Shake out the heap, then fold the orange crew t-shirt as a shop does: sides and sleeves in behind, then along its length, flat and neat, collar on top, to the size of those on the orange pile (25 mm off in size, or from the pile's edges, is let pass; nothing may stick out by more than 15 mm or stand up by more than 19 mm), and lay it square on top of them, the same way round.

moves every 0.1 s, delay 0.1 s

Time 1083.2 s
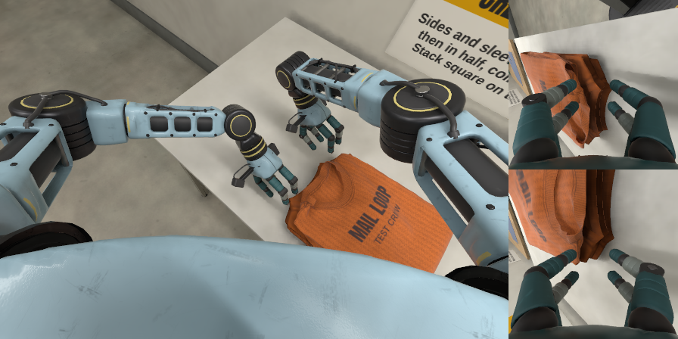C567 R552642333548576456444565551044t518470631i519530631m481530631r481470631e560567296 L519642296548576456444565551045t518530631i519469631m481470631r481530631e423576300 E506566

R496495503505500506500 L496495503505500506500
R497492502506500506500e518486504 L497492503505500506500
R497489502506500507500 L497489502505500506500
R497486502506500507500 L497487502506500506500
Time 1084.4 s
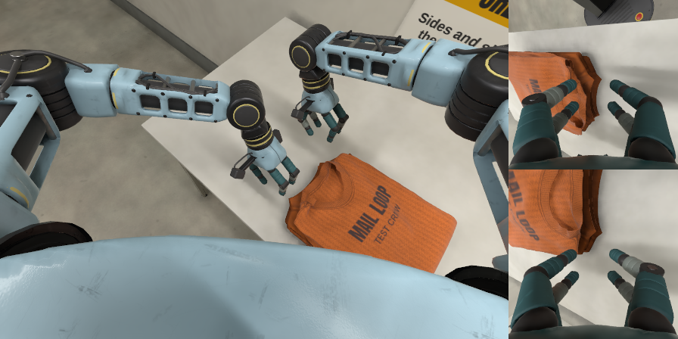C567 R549630335532590471433543560044t518470631i519530631m481530631r481470631e578554297 L516630299532590471433543560045t518530631i519469631m481470631r481530631e424563306 E506566

R500498499
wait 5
R501500498
L501500499
hold
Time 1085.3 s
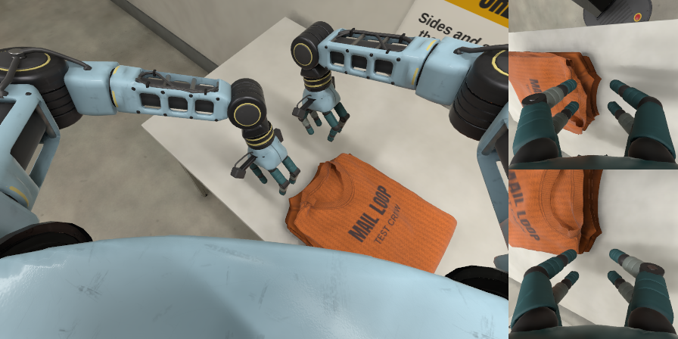C567 R549629335532590471433543560044t518470631i519530631m481530631r481470631e579554297 L516629299532591472433542561045t518530631i519469631m481470631r481530631e425562306 E506566

hold
hold
hold
R513498485504500503500 L509499492499500499500
R526497470506501506500 L519499486498500498500
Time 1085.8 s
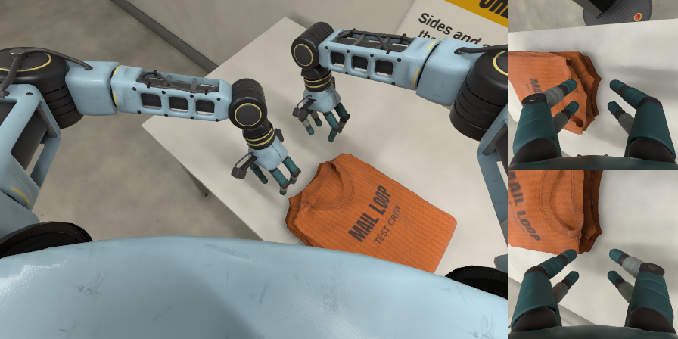C567 R549629335532590471433543560044t518470631i519530631m481530631r481470631e580554297 L516629299532591472433542561045t518530631i519469631m481470631r481530631e425562306 E506566

R537496458509501509500e571484468 L528498481497500497500
R541495453509501510500e570486460 L531498480497500497500
R541495452509500510500 L531498480496500497500
R538496452508500510500 L529499480497500496500
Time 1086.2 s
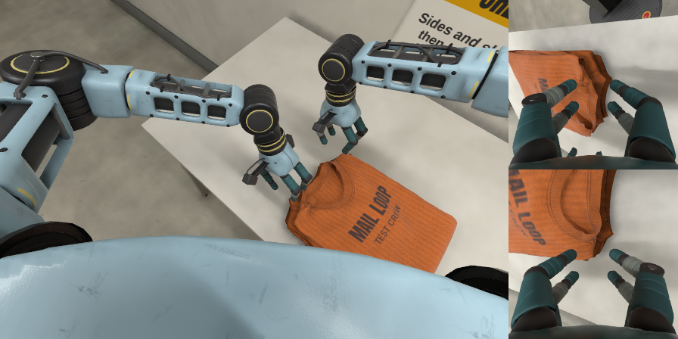C567 R559629325524595480430531564044t518470631i519530631m481530631r481470631e599550288 L524629295534589469434546560045t518530631i519469631m481470631r481530631e430564307 E506566

R531499455507500509500 L526501483498500497500
R525502457506501508500 L522503484
R521505459505501507500 L519505486
R519506460505500507500 L518505487
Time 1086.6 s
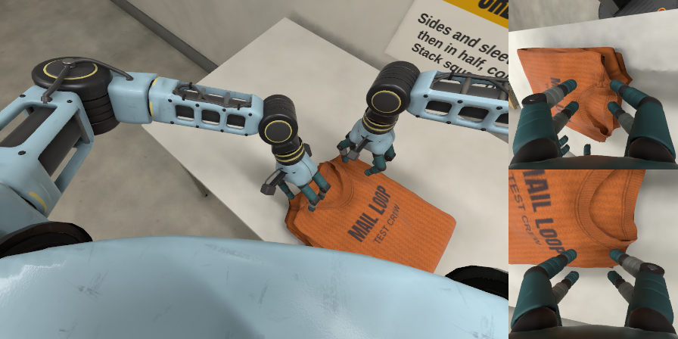C567 R570628311514598489427517566044t518470631i519530631m481530631r481470631e617548271 L533630289536587466435549558045t518530631i519469631m481470631r481530631e438567308 E506566

R519507460505500507500 L518506487
R519507460505500507500 L517506487
R519507460505500506500 L513509490
R517508462505500506500 L507511494
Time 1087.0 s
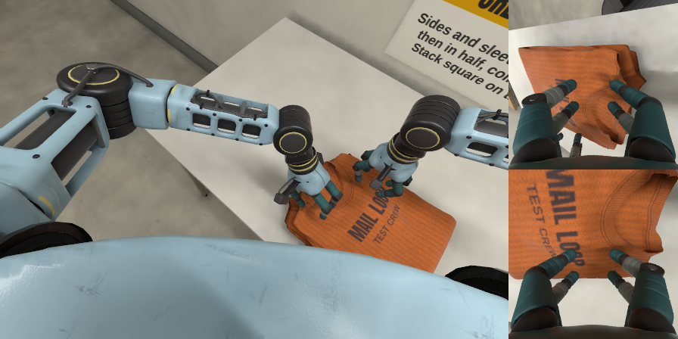C567 R576631298505600496426507567044t518470631i519530631m481530631r481470631e626549252 L539632285536587466436550558045t518530631i519469631m481470631r481530631e444569307 E506566

R513516468504500504500 L502513497
R509524476 L500514498e504504498
R504525486 L500512498
R502521493 L499510499
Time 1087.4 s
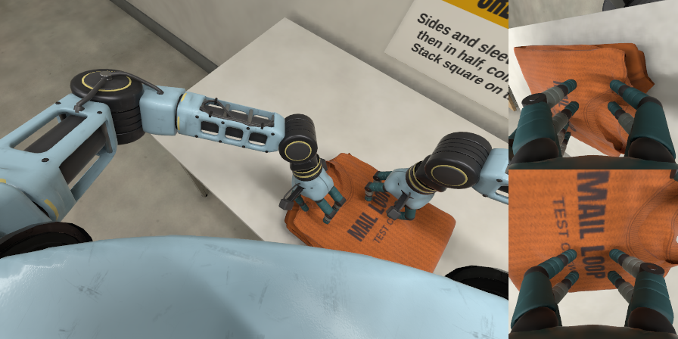C567 R581636288500600501426499567044t518470631i519530631m481530631r481470631e629550237 L541636284536587466436550558045t518530631i519469631m481470631r481530631e446572307 E506566

R500516498 L499509500
R499514499 L498508500
R499513499 L499508499
R499512499 L499507499
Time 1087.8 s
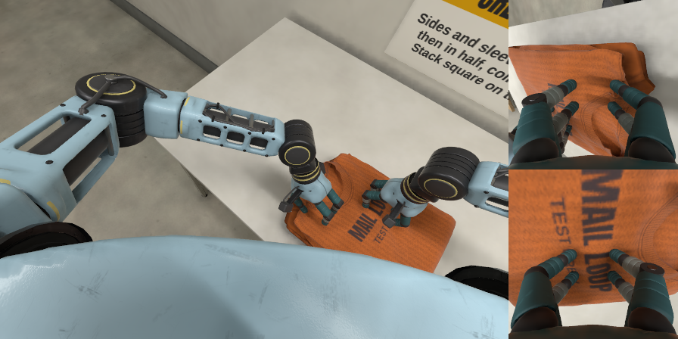C567 R582642286500600500426499567044t518470631i519530631m481530631r481470631e629551238 L542639284537587466436550558045t518530631i519469631m481470631r481530631e447573306 E506566

R499509499 L499505499
L498503500
L496501501
Rm500501500 L494501503
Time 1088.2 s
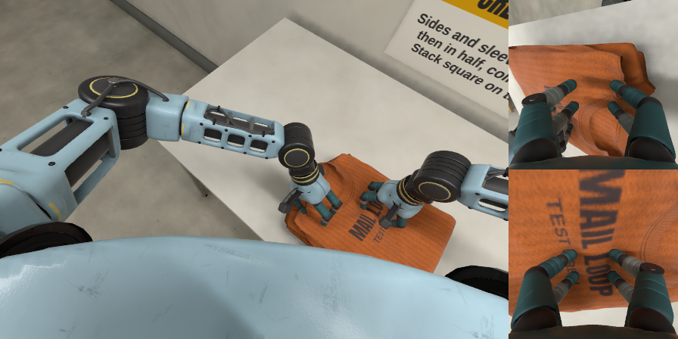C567 R582645286500600501426500567043t518470631i519529631m481529631r481470631e629552240 L542641284537587466436550558045t518530631i519469631m481470631r481530631e448574306 E506566

Ri500501500 L492501505
L491502506
L490502505
Ri500502501 L490502504
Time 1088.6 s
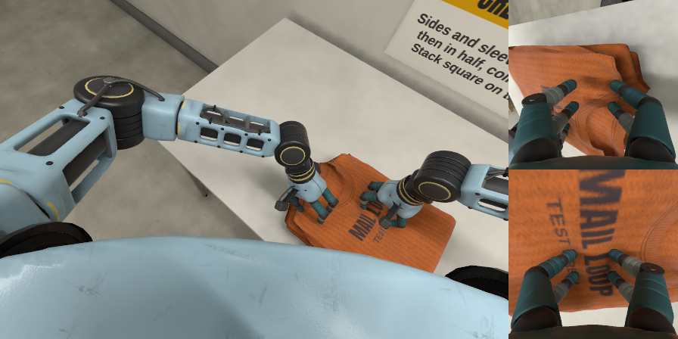C567 R582645286500600501426500567043t518470631i519529631m481530631r481470631e629552240 L540642286537587467436550558044t518530631i519469631m481470631r481530631e446574306 E506566

L491502504
L491502504
Rm500502500 L491502504
Rr500499501 L491502504
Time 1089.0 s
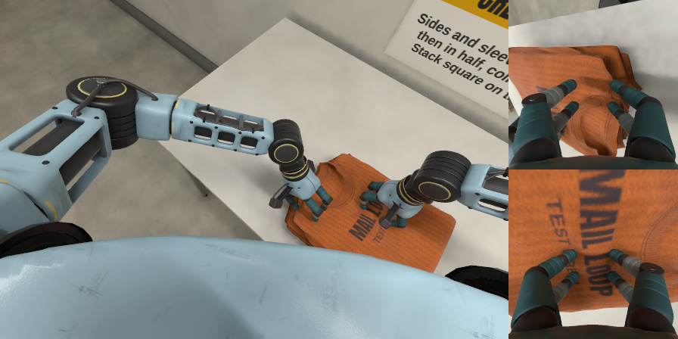C567 R582645286500600501426500567043t518470631i519530631m481530631r481470631e629552240 L537643287537587467436550558044t518530631i519469631m481470631r481530631e443574306 E506566

L490502503
L490502503
Ri500502500 L489502504
L489502504
